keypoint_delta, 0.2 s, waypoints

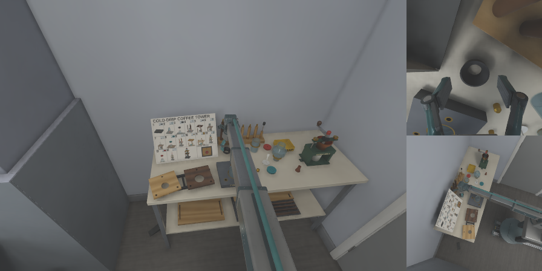R 167 867 918, 0 100 0, 81 0 59, 78. Camera 921, 0 64 77, 100 0 0

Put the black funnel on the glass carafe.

R500502500501501500500500501
